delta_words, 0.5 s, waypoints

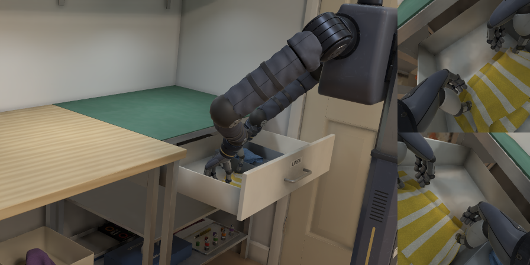R 199 685 1874, 13 99 -9, -98 14 11, 31, tips 15 24 124, 21 70 125, 4 70 125, -13 70 122, -28 72 109. L 148 686 1707, 25 97 -1, 80 -21 -57, 30, tips 15 -24 124, 21 -69 125, 4 -70 125, -13 -70 121, -27 -72 109. Base. Camera 1336, 3 28 96, 100 -9 0

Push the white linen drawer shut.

R right 43 up 140 near 21 tipaway 5 cw 11 tipleft 15 open 1t500499500i500500500m500500500r500500500l499500501 L left 13 up 138 near 22 tipaway 3 cw 3 tipleft 11t500499500i500500500m500499500r500500500l500500501 B500500500
